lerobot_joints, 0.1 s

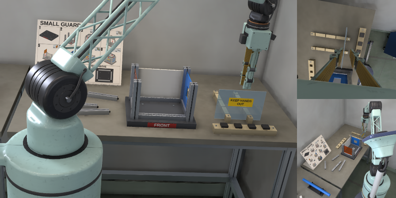R joints 58 43 84 0 53 33, 495 -744 193, 0 0 -100, -100 0 0, 30. Torso joints 161. Base. Camera -1125 -116 888, 89 -12 -44, -9 -99 9
{"j1.pos": 57.9, "j2.pos": 43.2, "j3.pos": 84.3, "j4.pos": -0.3, "j5.pos": 52.6, "j6.pos": 32.5, "grip.pos": 17, "t1.pos": 160.7, "forward.pos": 0.0, "left.pos": 0.0, "turn_left.pos": 0.0}

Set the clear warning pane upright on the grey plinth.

{"j1.pos": 57.6, "j2.pos": 43.6, "j3.pos": 84.0, "j4.pos": -0.3, "j5.pos": 52.5, "j6.pos": 32.9, "grip.pos": 14, "t1.pos": 160.7, "forward.pos": 0.1, "left.pos": 0.2, "turn_left.pos": 0.0}
